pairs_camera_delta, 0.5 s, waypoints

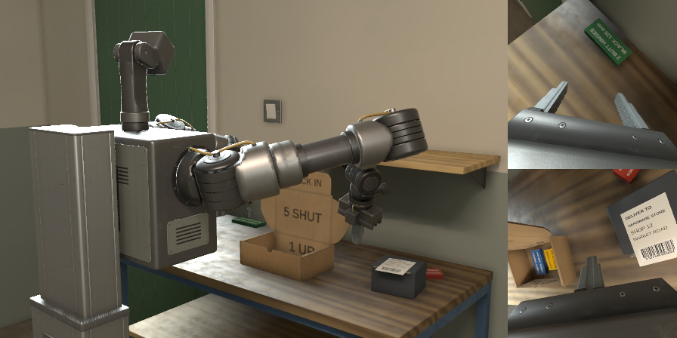R 284 192 1627, 2 84 55, 72 37 -59, 0. L -63 160 2166, 5 77 64, 99 4 -13, 87. Base. Camera 598, -1 -99 -17

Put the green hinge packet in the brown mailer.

R: position x=+0 y=-1 z=+0 | L: position x=+8 y=+2 z=+25 rotation rx=+2.4 ry=-1.4 rz=-2.0 | base forward=+0 left=+0 turn_left=+0.0
